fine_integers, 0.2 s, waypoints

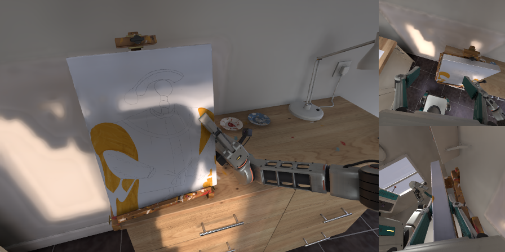R 551 -174 287, 15 57 80, 95 14 -28, 36. L 467 95 588, 51 4 -86, 8 -100 0, 122. Camera 124 -23 602, 77 -21 -60, -26 -96 0
55143,-17421,28678,-6297,-2733,-12948,3585,46696,9532,58777,-30020,-1221,-8328,12210

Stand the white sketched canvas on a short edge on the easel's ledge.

55147,-17402,28675,-6307,-2737,-12945,4811,46645,9558,58801,-30020,-1224,-8330,12213
